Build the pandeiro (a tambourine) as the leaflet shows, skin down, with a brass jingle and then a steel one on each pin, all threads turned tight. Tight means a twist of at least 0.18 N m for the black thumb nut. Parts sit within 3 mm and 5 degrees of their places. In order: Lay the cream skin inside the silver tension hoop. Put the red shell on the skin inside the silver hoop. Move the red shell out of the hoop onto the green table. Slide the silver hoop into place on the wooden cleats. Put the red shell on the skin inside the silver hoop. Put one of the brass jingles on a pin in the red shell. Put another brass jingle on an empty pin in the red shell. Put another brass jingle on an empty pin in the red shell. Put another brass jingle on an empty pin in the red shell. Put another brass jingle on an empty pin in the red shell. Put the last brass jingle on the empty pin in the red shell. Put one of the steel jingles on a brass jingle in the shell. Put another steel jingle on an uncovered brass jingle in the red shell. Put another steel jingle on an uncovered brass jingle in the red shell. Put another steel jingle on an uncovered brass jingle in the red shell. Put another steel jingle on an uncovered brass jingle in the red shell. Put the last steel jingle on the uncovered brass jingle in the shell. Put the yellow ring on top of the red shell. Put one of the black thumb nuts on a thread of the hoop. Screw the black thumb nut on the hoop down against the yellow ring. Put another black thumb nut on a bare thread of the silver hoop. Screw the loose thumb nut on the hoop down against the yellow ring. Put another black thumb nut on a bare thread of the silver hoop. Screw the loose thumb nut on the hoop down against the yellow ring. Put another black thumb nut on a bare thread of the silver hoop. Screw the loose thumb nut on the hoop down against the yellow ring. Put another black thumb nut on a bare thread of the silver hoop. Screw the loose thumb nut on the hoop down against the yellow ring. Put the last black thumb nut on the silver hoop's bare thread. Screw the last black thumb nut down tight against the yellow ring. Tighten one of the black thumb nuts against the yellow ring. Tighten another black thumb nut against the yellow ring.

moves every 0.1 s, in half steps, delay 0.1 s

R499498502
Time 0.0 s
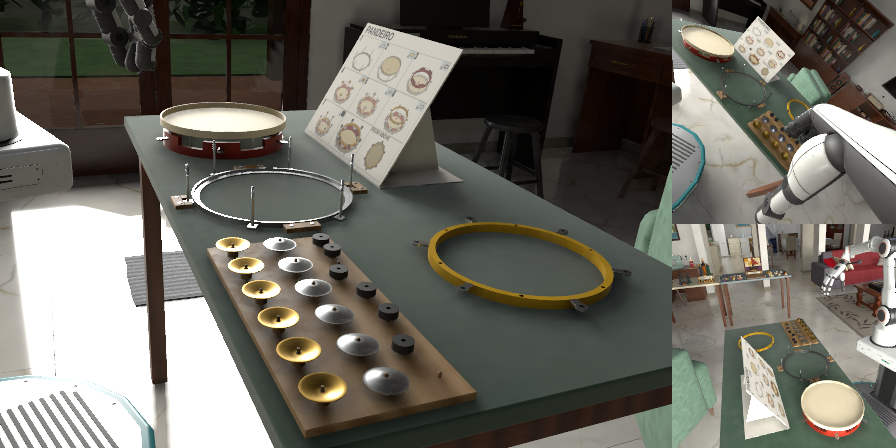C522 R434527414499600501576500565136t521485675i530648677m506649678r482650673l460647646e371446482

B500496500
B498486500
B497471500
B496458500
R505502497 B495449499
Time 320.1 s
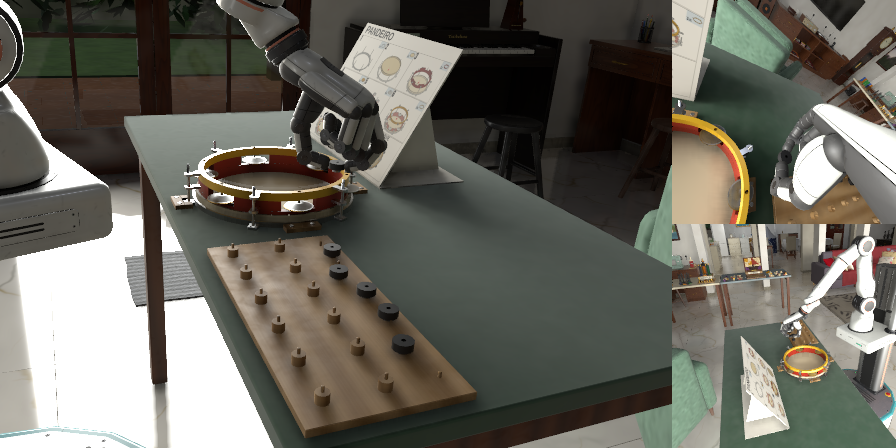C522 R508580503499600498599501489008t525546654i525586656m509564589r486560580l469559572e407444470

R513520559502494501500r500502499
R510526541503496499500
R505526518
R500518506
hold
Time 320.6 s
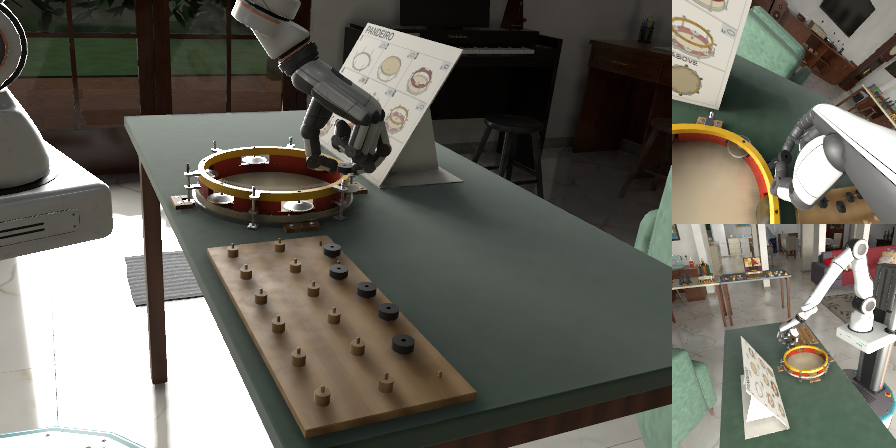C522 R510587513499600499600501492008t525546654i525586656m509564589r486561579l469560572e415447476

hold
hold
hold
R501500498
R501502496
R501506496
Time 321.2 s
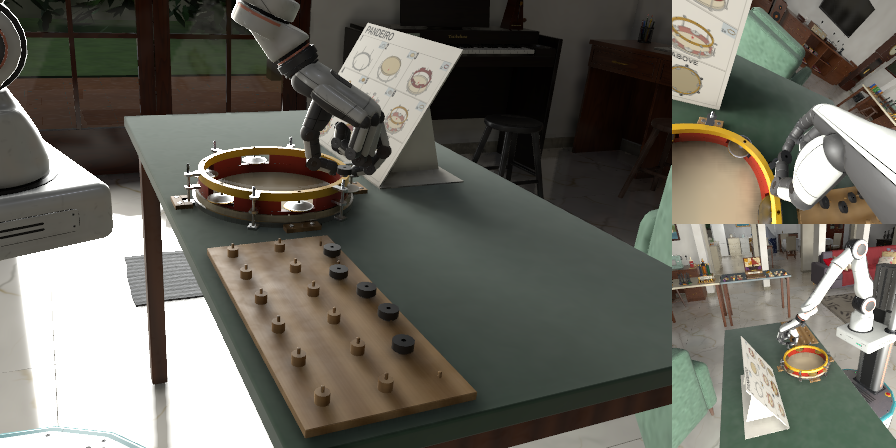C522 R510587513499600499600500492008t525546654i525586656m509564589r486561579l469560572e415447476

R499508497
R498508499
R498508499
R499510497
R499510497
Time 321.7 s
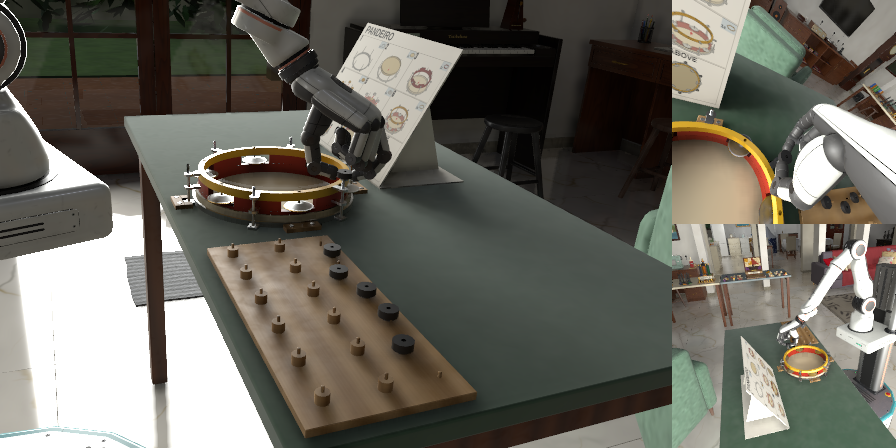C522 R510589513499600499600500492008t525546654i525586656m509564589r486561579l469560572e417448477

R500508500
R500508500
R501508498
hold
R498498499
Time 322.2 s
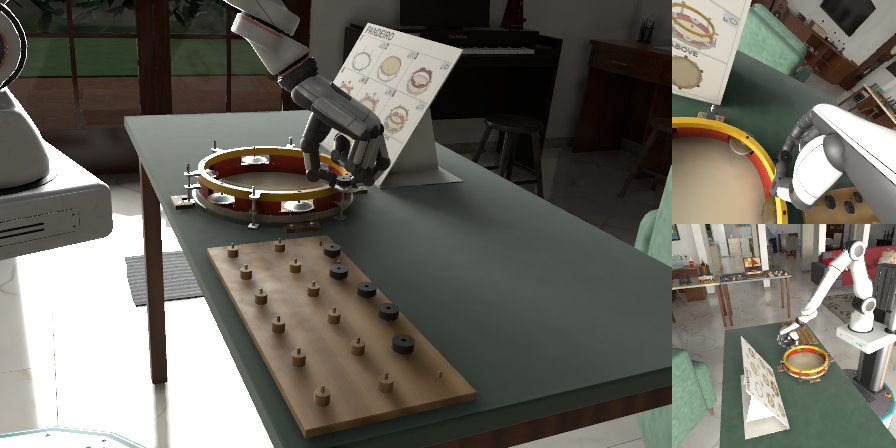C522 R510592513500600499600500492008t525545654i525586656m509564589r486561579l469560572e418448478

R501498498
R501500498
hold
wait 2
R501500498500508500500
R501500498500522500500
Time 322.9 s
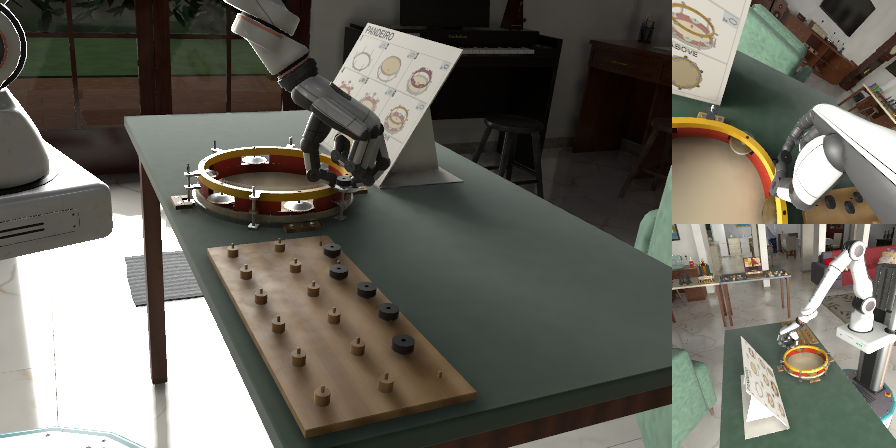C522 R510591513500600499599500490008t525545654i525586656m509564589r486561579l469560572e418448478

R501500498502554501500
R501500498502584501500
R498500499500596500500
R497500501497600501500
R497500501499598502500t502509496
